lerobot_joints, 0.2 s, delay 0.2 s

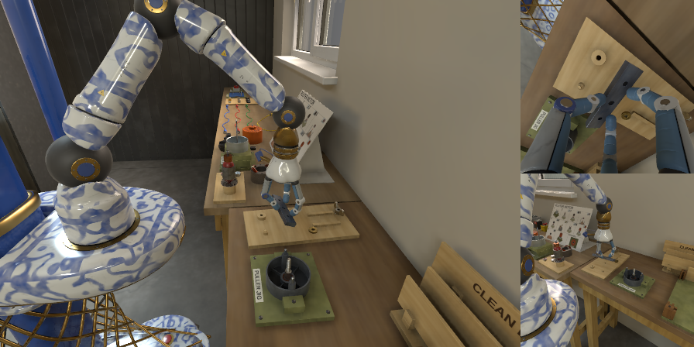R joints -38 32 -35 108 25 49 -21, 487 79 77, -3 1 -100, 98 19 -3, 42, tips 0 -11 144, 29 24 147, -29 24 147. Torso joints 534. Base. Camera 400 -502 479, 5 89 -46, 100 -5 0
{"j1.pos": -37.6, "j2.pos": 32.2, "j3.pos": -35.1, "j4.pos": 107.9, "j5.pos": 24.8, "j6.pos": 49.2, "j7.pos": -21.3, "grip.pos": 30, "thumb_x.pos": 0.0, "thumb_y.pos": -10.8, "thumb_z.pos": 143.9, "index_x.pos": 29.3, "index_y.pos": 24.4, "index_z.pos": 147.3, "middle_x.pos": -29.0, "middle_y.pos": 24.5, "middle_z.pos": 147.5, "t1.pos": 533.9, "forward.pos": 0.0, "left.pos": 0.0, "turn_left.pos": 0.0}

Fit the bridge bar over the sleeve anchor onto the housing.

{"j1.pos": -32.2, "j2.pos": 23.9, "j3.pos": -39.0, "j4.pos": 112.0, "j5.pos": 21.8, "j6.pos": 49.1, "j7.pos": -25.6, "grip.pos": 19, "thumb_x.pos": 0.0, "thumb_y.pos": 0.1, "thumb_z.pos": 138.3, "index_x.pos": 28.5, "index_y.pos": 16.4, "index_z.pos": 146.3, "middle_x.pos": -28.6, "middle_y.pos": 16.6, "middle_z.pos": 146.7, "t1.pos": 534.0, "forward.pos": -0.1, "left.pos": 0.1, "turn_left.pos": 0.0}
